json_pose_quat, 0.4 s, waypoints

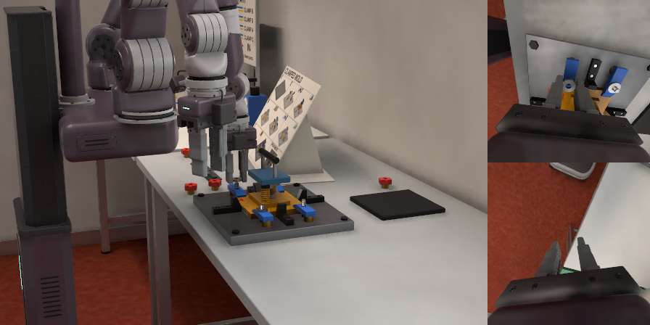R 108 -475 251, 0 -1 -100, 87 49 0, 34. L 319 27 77, 1 -1 -100, 100 -1 1, 25. Base. Camera -238 -1699 592, 31 92 -26, 95 -32 -1
{"right": {"position": [0.108, -0.475, 0.251], "rotation": [0.002, 0.503, 0.864, -0.002], "gripper": 0.034}, "left": {"position": [0.319, 0.027, 0.077], "rotation": [0.004, 0.711, 0.703, 0.000], "gripper": 0.025}, "base": [0.000, 0.000, 0.000]}

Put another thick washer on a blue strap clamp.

{"right": {"rotation": [0.002, 0.503, 0.864, -0.003]}, "left": {"position": [0.319, 0.027, 0.067], "gripper": 0.015}}
